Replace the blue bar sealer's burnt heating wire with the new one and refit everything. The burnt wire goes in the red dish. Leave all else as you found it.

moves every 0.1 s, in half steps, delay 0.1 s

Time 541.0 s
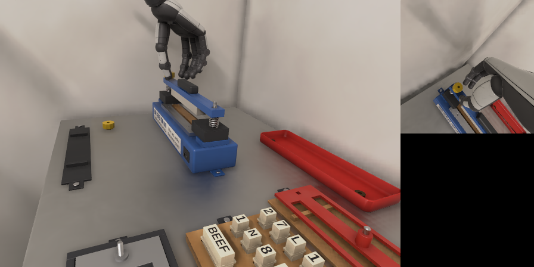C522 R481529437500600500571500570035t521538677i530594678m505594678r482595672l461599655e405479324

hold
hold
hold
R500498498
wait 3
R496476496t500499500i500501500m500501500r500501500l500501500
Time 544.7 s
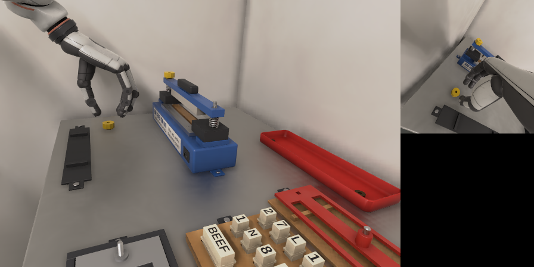C522 R437552414499600500592501538038t521537677i530596678m505596678r482597672l461599655e386471297

R493542509
R498538502
R500526500
R500512498
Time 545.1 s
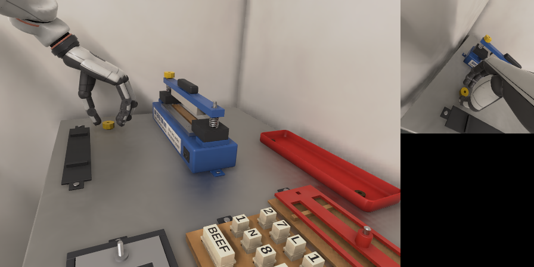C522 R436560417499600500592501538038t521537677i530596678m505596678r482597672l461599655e387471301

hold
R500498496
hold
Rt500503500i500498500m500497500r500498500l500497500
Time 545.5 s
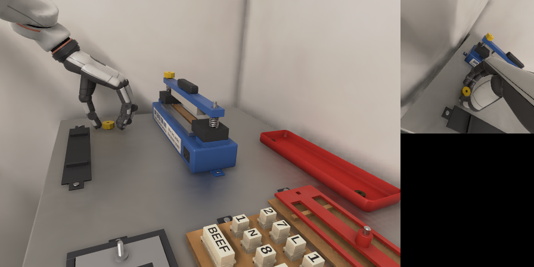C522 R436562417499600500592501538037t521537677i530596678m505596678r482597672l461599655e387471302

Rt500506500i500496500m500494500r500495500l500495500
Rl500495500
Rt500505500i500496500m500494500r500495500l500495500
Rt500504500i500496500m500494500r500495500l500495500
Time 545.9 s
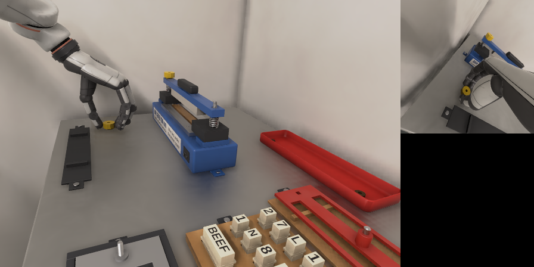C522 R436562417499600500592501538028t521542677i530593678m505591678r482593672l460595655e387471302

Rt500501500i500496500m500498500r500495500l501495500
Rt500499499i500496500m500500499r500495500l501495500
Ri500496500r500495500l500495500
Rt500505499i499500500m501497499
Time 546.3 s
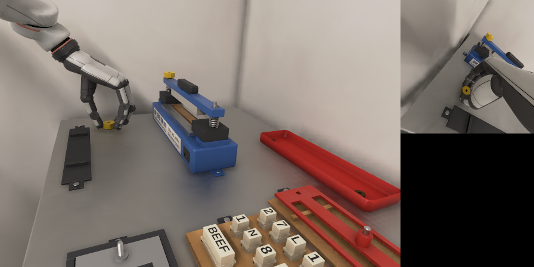C522 R436562417499600500592500538025t521542677i530589678m505589678r482587672l461589655e387471302

Rt501510498i500499499m501496499
hold
Ri500497499m500496499
Rt500508499
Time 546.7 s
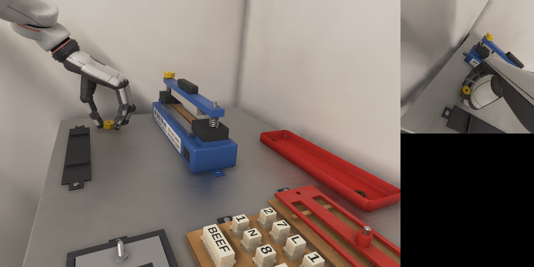C522 R436562417499600500592501538023t522544676i530589678m506588678r482583672l461585655e387471302

hold
Rt500508498i500496499
hold
R502496498t500509498m500495498
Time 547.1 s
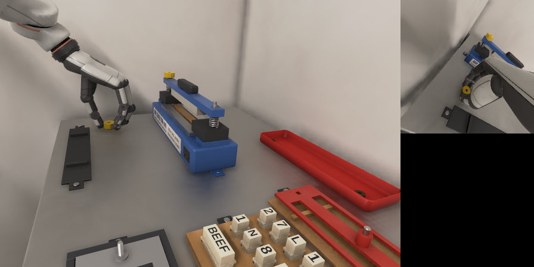C522 R436562417499600500592500538023t522544677i530588678m506588678r482583672l461585655e387471302

R502480498
R502460500
R504434500
R508414501
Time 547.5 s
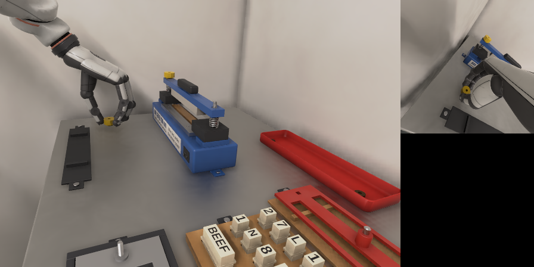C522 R436558417500600500592500538022t522545677i530588678m505588678r482583672l461585655e387471301

R510398501t500510497i499495499m501494498
R514394499
R525398490
R539412476
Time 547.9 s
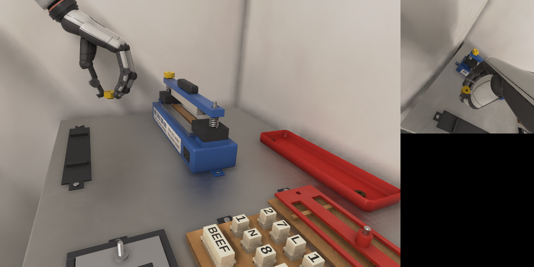C522 R438537418500600500592500538022t522545677i530588678m506588678r482583672l461585655e387471299

R557436456
R571462439
R578484429
R580494426500500498500
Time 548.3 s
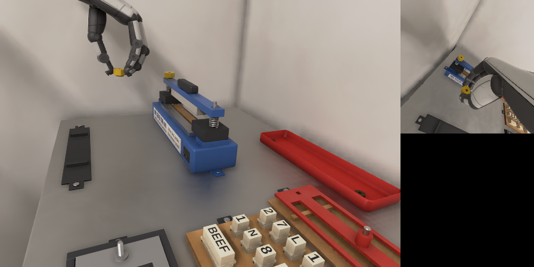C522 R449523409499600500592501539022t522545677i530588678m506588678r482583672l461585655e386471295

R580500426
R580500426
R578500427
R578500427
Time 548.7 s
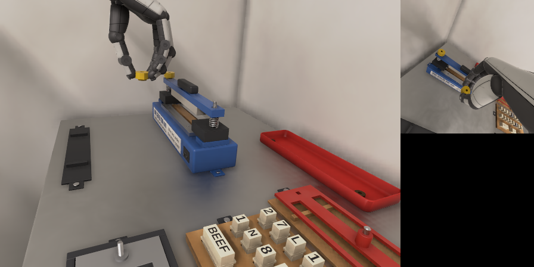C522 R467523393499600500592501539022t522545677i530588678m506588678r482583672l461585655e383471289

R578500427
R578500427
R580500428
R579500434
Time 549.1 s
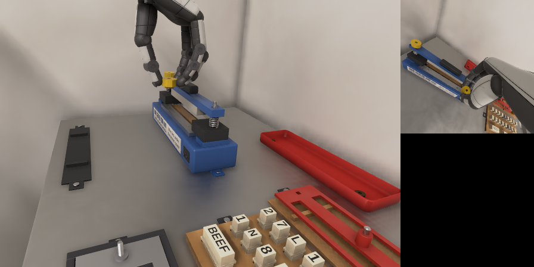C522 R484523378499600500592501539022t522545677i530588678m506588678r482583672l461585655e381471289

R577504456
R570508485
R556510506t499510497m500493497
R539510512
